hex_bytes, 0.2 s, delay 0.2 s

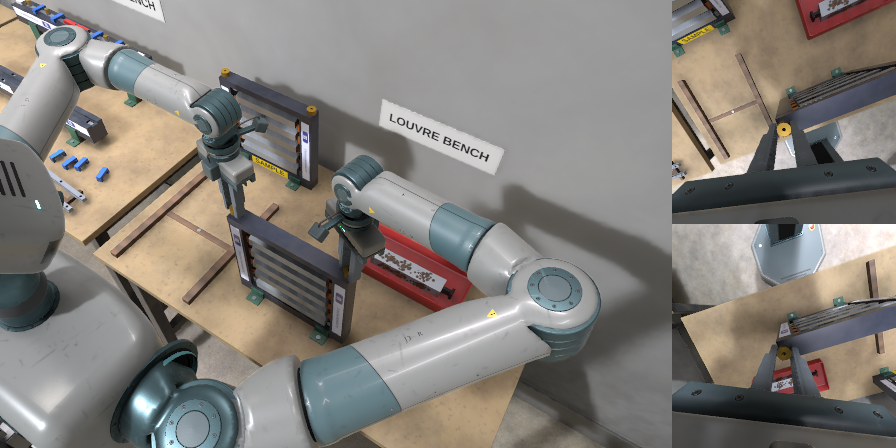R 56 838 542, 0 100 0, -53 0 85, 24. L -194 837 700, 0 100 -1, 69 0 -72, 24. Base. Camera 1902, 3 79 62, 100 -3 0

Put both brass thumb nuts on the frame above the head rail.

8078068017FF7FFACCFFF8018008007F77E8AD5FF0800800800
